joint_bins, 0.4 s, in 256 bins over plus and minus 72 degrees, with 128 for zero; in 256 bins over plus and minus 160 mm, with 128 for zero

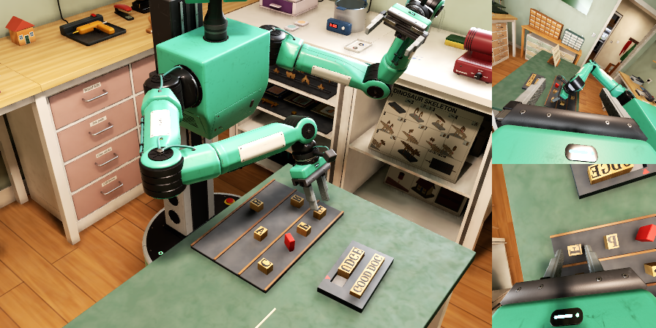R joints 94 46 -91 118 -109 84 74, 584 -181 57, 40 -1 -92, -1 -100 1, 43. L joints 75 22 -18 90 -70 86 -6, 582 94 425, -3 -98 -22, -97 -3 25, 110. Torso joints 483. Base. Camera 1127 -1151 959, -52 63 -58, 77 64 0

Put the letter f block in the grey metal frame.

125 128 126 128 124 126 129 100 128 128 128 128 128 128 128 255 128 128 128 128
